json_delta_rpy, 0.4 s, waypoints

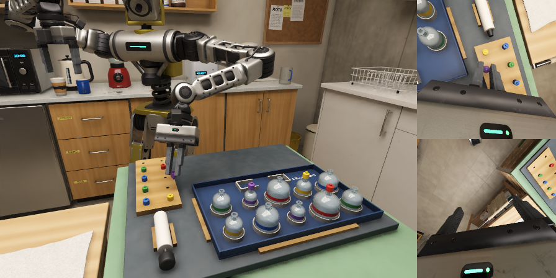R 394 -90 1130, 0 0 -100, 0 100 0, 110. L 485 330 894, 50 6 -86, 11 -99 -1, 15. Base. Camera 956 593 1207, -87 -30 -38, -33 94 0

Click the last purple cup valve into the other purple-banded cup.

{"right": {"position": {"x": -0.4, "y": 0.4, "z": 0.3}}, "left": {"position": {"x": 2.1, "y": 147.8, "z": 35.3}, "rotation": {"roll": -0.3, "pitch": 0.1, "yaw": 4.6}, "grip": 0.00}, "base": {"forward": 0.1, "left": 0.1, "turn_left": 0.0}}
